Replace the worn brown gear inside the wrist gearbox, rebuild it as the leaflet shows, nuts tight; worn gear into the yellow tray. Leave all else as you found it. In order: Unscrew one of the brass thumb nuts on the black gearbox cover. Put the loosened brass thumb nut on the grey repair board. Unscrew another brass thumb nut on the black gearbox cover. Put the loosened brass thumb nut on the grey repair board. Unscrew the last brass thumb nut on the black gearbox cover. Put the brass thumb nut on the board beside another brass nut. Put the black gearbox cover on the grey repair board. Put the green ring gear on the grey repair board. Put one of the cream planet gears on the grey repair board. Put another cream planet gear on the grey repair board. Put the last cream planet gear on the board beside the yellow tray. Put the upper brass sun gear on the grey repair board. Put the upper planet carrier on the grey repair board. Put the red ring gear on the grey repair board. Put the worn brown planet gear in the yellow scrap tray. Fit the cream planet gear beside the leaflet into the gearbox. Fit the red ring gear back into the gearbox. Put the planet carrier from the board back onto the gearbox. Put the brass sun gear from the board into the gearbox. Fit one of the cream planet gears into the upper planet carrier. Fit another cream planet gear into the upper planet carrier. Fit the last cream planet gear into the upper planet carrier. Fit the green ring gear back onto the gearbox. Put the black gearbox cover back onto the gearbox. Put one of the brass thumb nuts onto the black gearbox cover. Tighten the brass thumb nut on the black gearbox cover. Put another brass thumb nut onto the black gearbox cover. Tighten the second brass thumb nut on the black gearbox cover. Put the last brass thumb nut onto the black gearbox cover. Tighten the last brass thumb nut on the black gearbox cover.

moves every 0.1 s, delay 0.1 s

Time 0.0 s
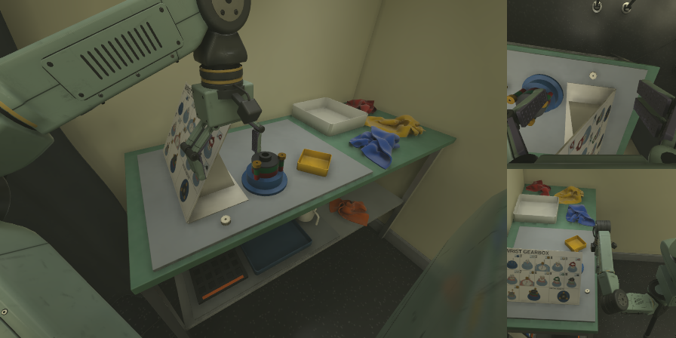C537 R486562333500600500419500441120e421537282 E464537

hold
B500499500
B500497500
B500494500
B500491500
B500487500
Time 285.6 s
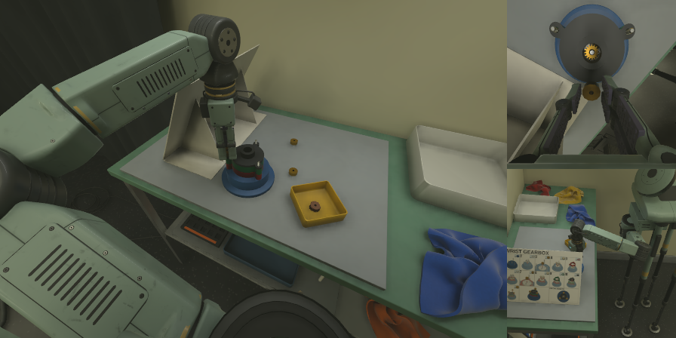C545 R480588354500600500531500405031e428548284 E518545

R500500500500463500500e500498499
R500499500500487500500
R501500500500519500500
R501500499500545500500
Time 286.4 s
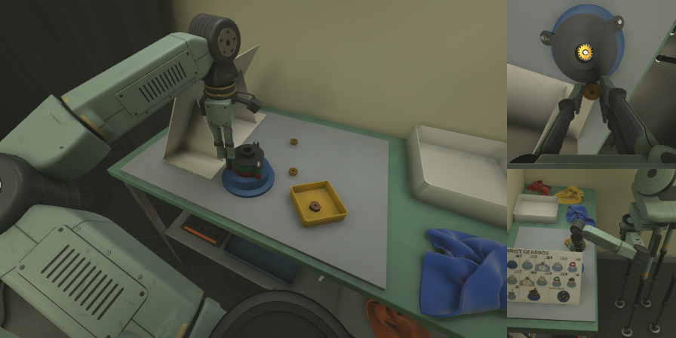C545 R480588354500600500467500406025e427553286 E518545

R500500500500560500500e500501500
R500500500500560500500e500498499
R500500500500560500500e500498499
R500500500500559500500e500500500
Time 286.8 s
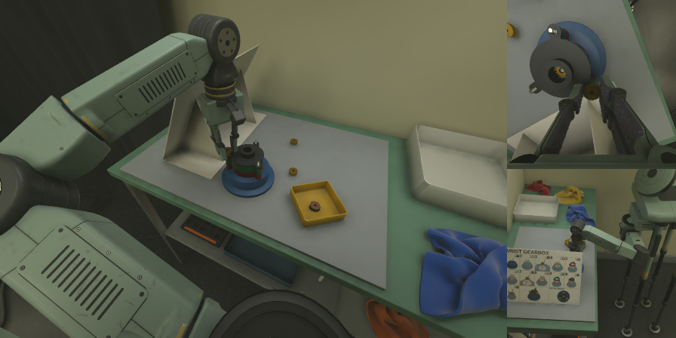C545 R480588354500600500406500466025e427553286 E518545

R500500500500560500500
R500500500500556500510e499515508
R500500500500538500506e500506504
Re501492497
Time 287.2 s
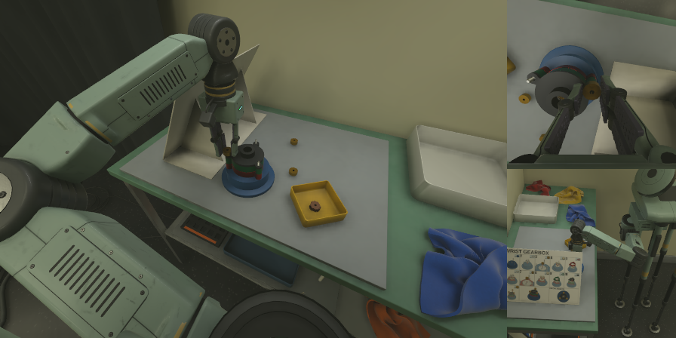C545 R480588354500600500408500540031e426556288 E518545

R500500500500482500500e503479490
R500500500500455500500
R500500500500442500500e503483491
R500500500500440500500e502489494
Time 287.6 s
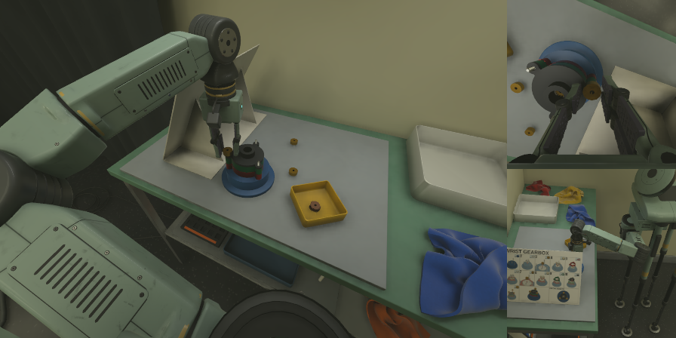C545 R480588354500600500401500489031e428548284 E518545

R500500500500441500500e500499499
R500500500500441500500e500500499
R500500500500441500500e499503501
R499500500500440500500e500500500
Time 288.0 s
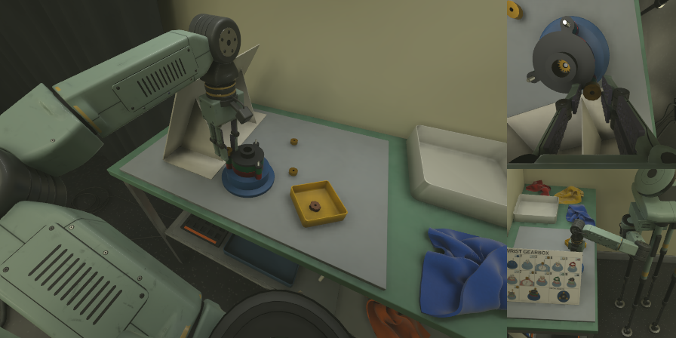C545 R480588354500600500445500416031e428548284 E518545

R500500500500440500500e500500500
R500500500500441500500e499502500
R500500500500440500500e500499499
R500500500500443500490e499503501
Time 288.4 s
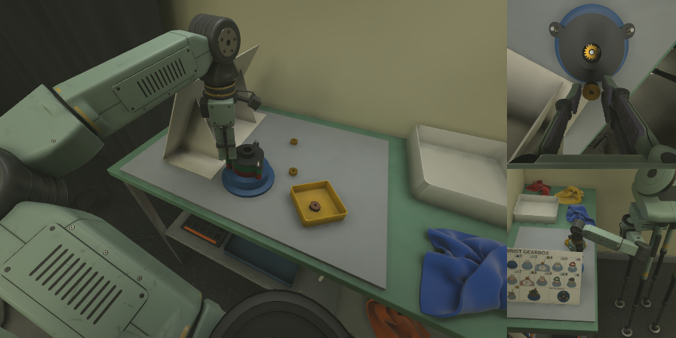C545 R480588354500600500530500405031e428548284 E518545

R500500500500462500500
R500500500500483500500e499502501
R500500500500494500500
hold
